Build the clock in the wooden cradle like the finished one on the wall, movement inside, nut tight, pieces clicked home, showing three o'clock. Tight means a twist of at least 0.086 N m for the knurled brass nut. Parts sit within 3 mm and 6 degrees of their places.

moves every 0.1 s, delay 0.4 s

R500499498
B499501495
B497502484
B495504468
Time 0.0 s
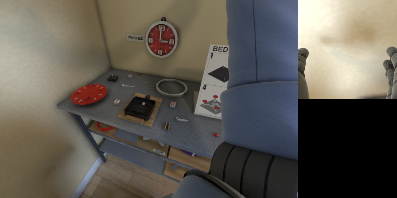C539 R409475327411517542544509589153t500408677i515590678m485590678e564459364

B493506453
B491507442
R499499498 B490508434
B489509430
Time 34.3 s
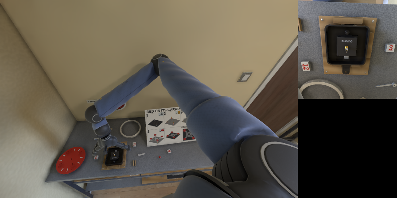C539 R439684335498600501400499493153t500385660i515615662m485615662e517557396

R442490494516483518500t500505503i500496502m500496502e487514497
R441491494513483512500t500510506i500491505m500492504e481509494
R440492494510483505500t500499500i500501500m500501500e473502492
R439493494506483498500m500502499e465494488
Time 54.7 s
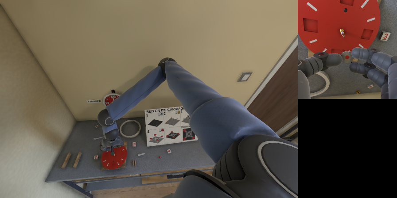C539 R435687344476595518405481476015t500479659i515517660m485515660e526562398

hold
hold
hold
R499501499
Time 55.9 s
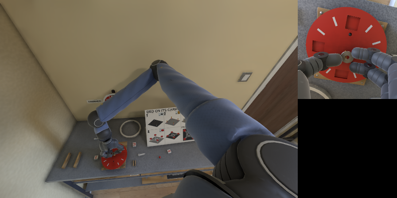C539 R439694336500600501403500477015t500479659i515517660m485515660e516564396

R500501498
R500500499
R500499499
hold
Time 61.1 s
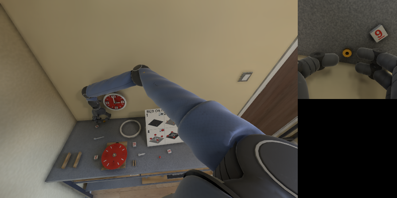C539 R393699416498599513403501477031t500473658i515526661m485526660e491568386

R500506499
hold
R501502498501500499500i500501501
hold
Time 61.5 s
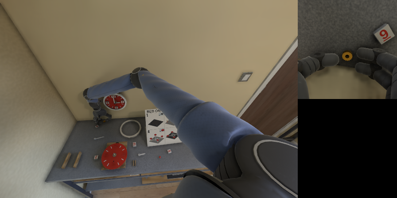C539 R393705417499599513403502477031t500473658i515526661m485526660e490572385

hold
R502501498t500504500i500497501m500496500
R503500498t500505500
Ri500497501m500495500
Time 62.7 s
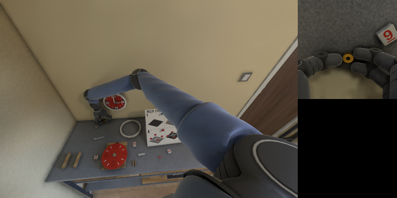C539 R393706418499599513403502477017t500479659i515519659m485518660e490573385

Rt500500499i500500501m500500499
Rt500502498i500499500m500499499
Rt500503498
Rt500503499i500498500m500498499
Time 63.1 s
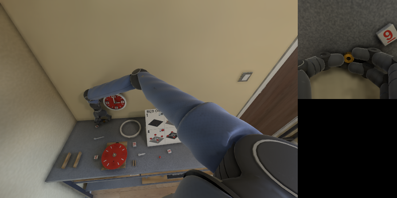C539 R393706418499599513403502477009t500483659i515517659m485512660e490573385

hold
hold
R501498498
R501496498
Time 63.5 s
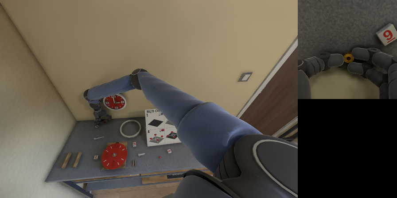C539 R393706418499599513403502477009t500483658i515517659m485511660e490573385

R501493498502500502500i500497499
R500489498505499504500t500502499m500499500e511492506
R502483495510494508500t500501500
R501477488516488511500
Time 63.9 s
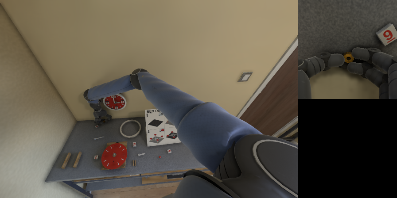C539 R393706418499599513403502477008t500483658i515517660m485511659e490573385

R504475479521477511500
R504475471525468508500e533473513
R506479466527463503500e520469508
R506483464527461497500t500502499i500497498e508472504
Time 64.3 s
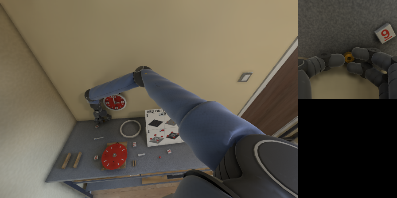C539 R394703417492598521404498474007t500484658i515517660m485510659e497569388

R506486465523462489500i500496498m500499500e510492503
R507489467519464484500e511501504
R508491469517465481500e507501502
R508491470516464479500e498490499
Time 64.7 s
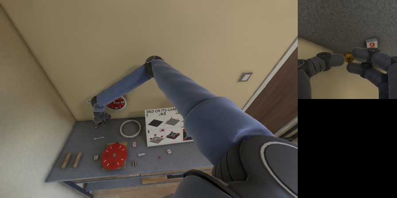C539 R394694409471586541419500442007t500484658i515517660m485510659e510556394

R509492469515464478500e496490500
R509492469515464478500e496492500
R511494470515464478500e498496500
R511494471515464479500e496493499
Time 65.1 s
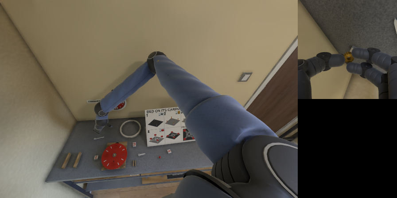C539 R398688393458577548471538412006t500484658i515517660m485509659e513553395

R512495472515464479500e497496499
R513495472515464479500e493491497
R514496472515463480500e496495499
R515495472515463480500e496493498
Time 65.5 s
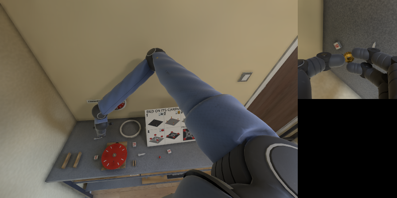C539 R403685380459580544533557425006t500484658i515517660m485509659e511548395

R517497473514463480500e496492498
R517498474514463481500e497496499
R518499474514462481500e498496499
R519498474514461481500e502502501
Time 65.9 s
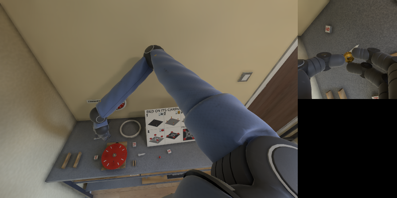C539 R408683369461583540579553470006t500484658i515517660m485509659e509545394

R519498476513462481500e500499500
R520501476512462480500
R520500477510461479500e498496499
R521501476506460476500e503500501
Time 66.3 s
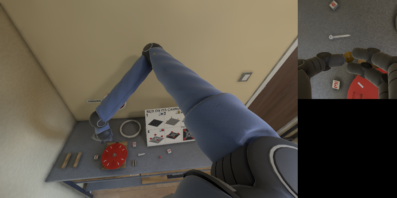C539 R416683358463585537592528529006t500484658i515517660m485509659e506542393

R523503478500459472500e497490498
R521504479495459470500e488481494
R520507481490462470500e485486493
R518509483487466473500e481493491
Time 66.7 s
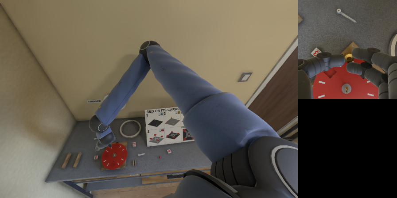C539 R425683348468589532563495577006t500484658i515517660m485509659e504540392

R512510489487475479500e482500492
R506507494490485485500e485505494
R503503497494494491500
Rt500501500
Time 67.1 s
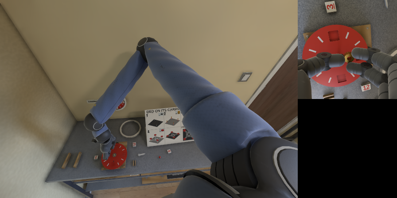C539 R434685340488598518511483598006t500484658i515517660m485509659e499535390

hold
hold
R499500499
R499501499
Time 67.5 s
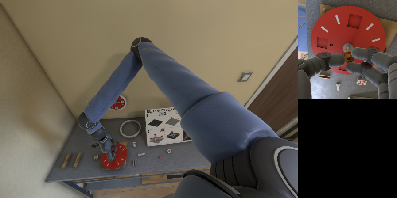C539 R440689336512599502476501597006t500484658i515517660m485509659e494535387

R499504498
R500506498
R500510498
R500513499
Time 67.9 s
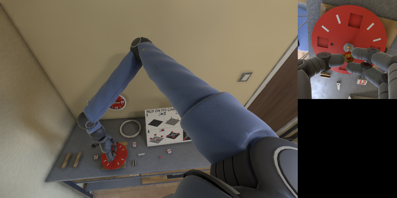C539 R440689336513599501476502597007t500484659i515516660m485509659e493535387

R500513499
R500510499
R500506498
R499503499
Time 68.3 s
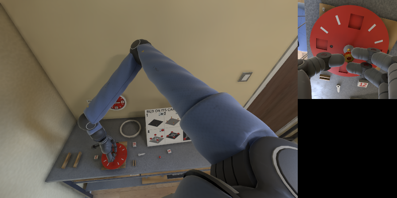C539 R440692335513599501476502597007t500484659i515516660m485509659e492538387

hold
Rt500502500
hold
hold
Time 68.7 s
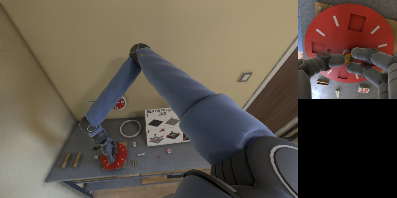C539 R440697336514599501476502597006t500484658i515516659m485509659e492542387

Rt500501500i500498499
Rt500500499i500499500
Rt500498500i500502500m500502500
Rt500497500i500503500m500503500
Rt500496501i500505500m500505501
Rt500496500m500506501
Rt500498500i500501500m500506502
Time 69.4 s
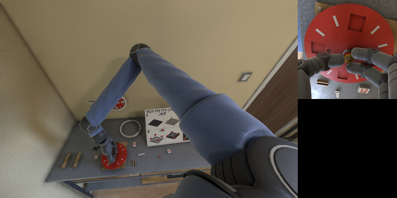C539 R440697336513599501476502597007t500483657i515516659m485509658e492542387

Ri500499500m500505502
R500499499
Rt500500501m500505501
R500499498499495502500i500500501
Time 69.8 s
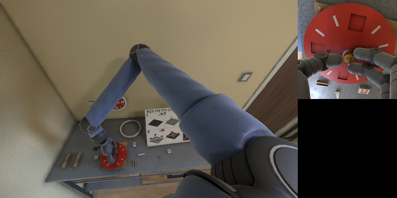C539 R440698336513599501476502597014t500480658i515520659m485511657e491542387

R501500499498487505500t500499501
R501501499498482507500
R501501499499482507500
R500501498499484507500e500481498
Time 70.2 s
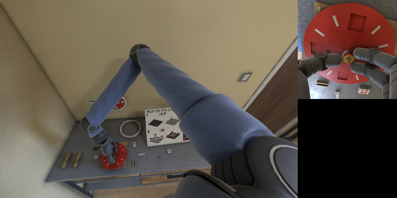C539 R440698336513599501476502597018t500479658i515520659m485518659e492542387

R500500498499489505500m500501500e487468491
R500499499500495503500
hold
R501499499499500500500
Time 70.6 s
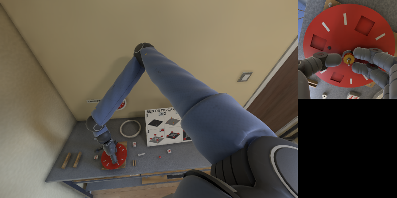C539 R440698336505600501455501589019t500478659i515520660m485520660e497541389

hold
hold
Rt500506500i500495500m500495500
hold
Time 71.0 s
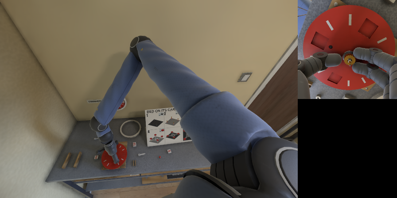C539 R440699336500600500446500584020t500478659i515520660m485520660e493534387

Ri500499500m500495500
Rt500499500i500502500m500495500
Rm500495500
Rt500500499i500499499m500501500
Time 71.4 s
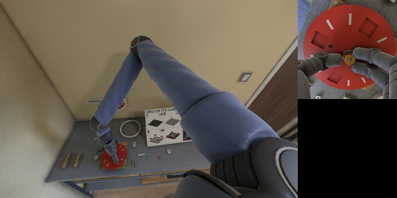C539 R440699335500600500446500584018t500479659i515519660m485520660e493534387

Rt500503498i500496499m500499499
Rt500504498i500495499
Ri500496499m500498499
Rt500504498m500497498
Rt500505498i500496498
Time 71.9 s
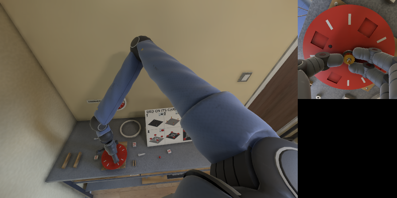C539 R440699335500600500446500584012t500482659i515519660m485513660e494534387

hold
R499499500501506500500t500505498i500495498m500497499e500500500
R498498501501518500500
R497498501500531500500i500494498m500496499
R498499500500542500500t500506497
R499499501500548500500t500507496i500494497e513517507
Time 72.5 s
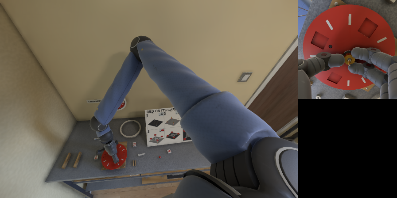C539 R440699335500600500446500584009t500484658i515516660m485513659e494534387

R499499501500550500500t500508496m500496498
R498499501500550500500
R499499501500550500500e513516506
R499499502501550500500m500497499
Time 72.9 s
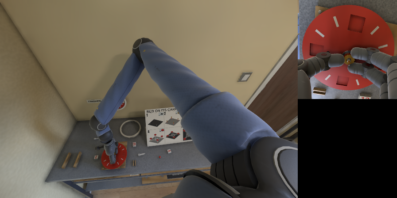C539 R440699336500600500485500599008t500483658i515515660m485512659e496537389

R499499502501551500500
R500499502500551500500
R501499502500550500500
R500499501500550499500e511516504
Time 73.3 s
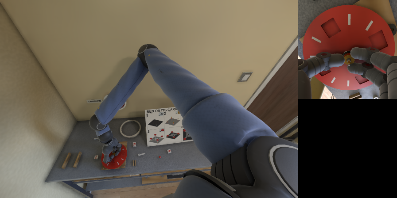C539 R439699336500600499547501588007t500484658i515515660m485511659e502544392

R500499501500550500500
R500499501500550500500e512514503
R501499501500550500500
R501499500501550500500
